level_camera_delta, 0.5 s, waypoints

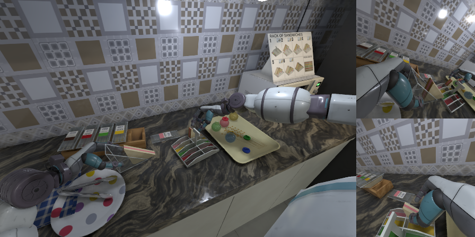R 103 493 634, -56 76 -33, -46 5 89, 22, tips 21 29 153, 22 88 155, 9 55 92. L -237 449 378, 78 55 31, 38 -1 -93, 51, tips 22 -21 153, 30 -93 155, 6 -93 154. Base. Head -34 35. Camera 595, 0 57 82, 100 0 0

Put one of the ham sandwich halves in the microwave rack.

R484421475500500500499t500500500i500500500m500499500 L500500500500500500486t504461489i500526494m500514497 B499500500
